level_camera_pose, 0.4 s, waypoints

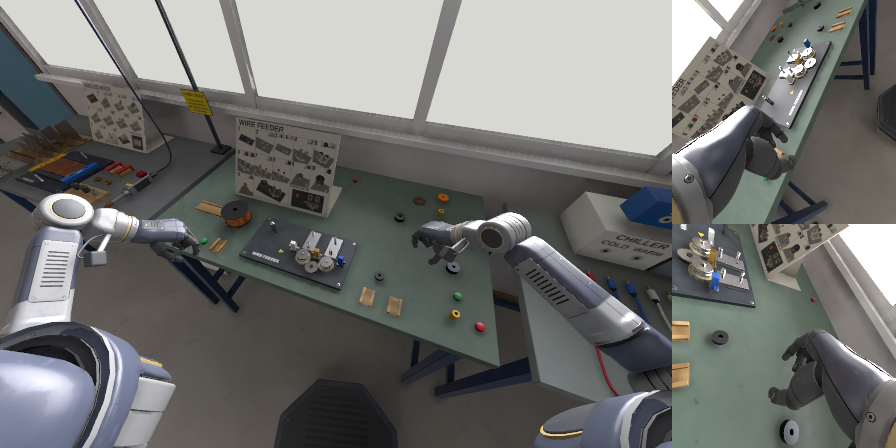R 256 547 368, -1 100 1, -50 -1 87, 32, tips 15 15 124, 15 79 125, 6 44 74, -10 40 66, -21 39 59. L -400 508 332, 0 100 0, -84 0 -54, 11, tips 14 -28 124, 15 -66 125, 6 -43 74, -10 -40 66, -21 -40 59. Base. Head 6 49. Camera 640, 0 75 66, 100 0 0
R564637342499600501450499587032t500500500i500500500m500500500r500500500l500500500 L400627333500600500416500446011t500500500i500500500m500500500r500500500l500500500 B500500500 E500500

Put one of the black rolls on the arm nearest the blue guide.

R587638342500600500475500597032t500501500 L400627333500600500416500446012r500500499
